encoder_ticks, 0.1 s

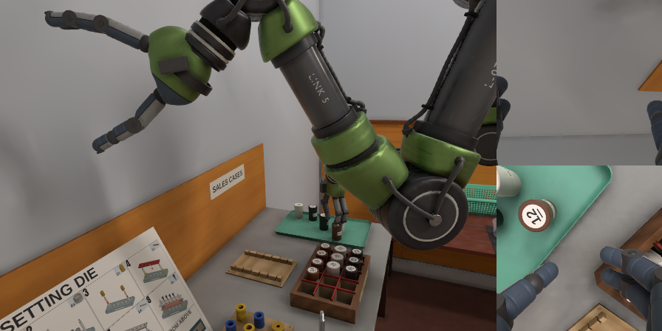R joints 0 -14 99 -31 -59 -126, 415 -268 113, -1 2 -100, -71 70 2, 40, tips 0 -29 146, 12 28 146, -12 28 146. L joints 27 14 137 0 -108 0, 559 469 601, 88 46 -13, -11 -6 -99, 126, tips 0 75 145, 12 -74 147, -12 -74 147. Torso joints 813. Base. Camera 201 748 604, 44 -86 -28, -90 -44 -6
2051,1890,3180,1699,1374,619,40,0,-29,146,12,28,146,-12,28,146,2358,2203,3611,2045,816,2051,126,0,75,145,12,-74,147,-12,-74,147,813,0,0,2048

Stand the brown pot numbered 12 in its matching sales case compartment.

2176,1901,3144,1741,1458,504,40,0,-28,145,12,27,146,-12,28,146,2357,2204,3610,2044,816,2051,126,0,75,145,12,-74,147,-12,-74,147,813,0,0,2048
